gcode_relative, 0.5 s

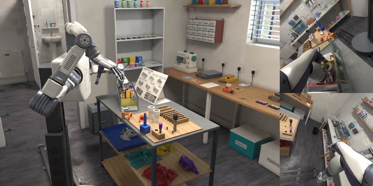R 320 -421 526, 0 0 -100, 100 0 0, 96, tips 15 -12 123, 21 106 124, 4 106 125, -13 107 122, -28 104 102. L 313 595 136, 0 -3 -100, -41 91 -3, 16, tips 16 -25 124, 15 -68 125, 6 -45 63, -10 -43 56, -22 -42 51. Base. Camera 468 -1582 869, 0 95 -33, 100 0 -1

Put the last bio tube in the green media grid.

T2 G91 G1 X0.2 Y-0.1 Z-8.4 A0.0 B0.0 C0.0 S2.1
T2 M100 (thumb) -1.1 3.5 0.9
T2 M100 (index) -0.3 -3.1 0.8
T2 M100 (middle) 1.0 -0.7 -0.1
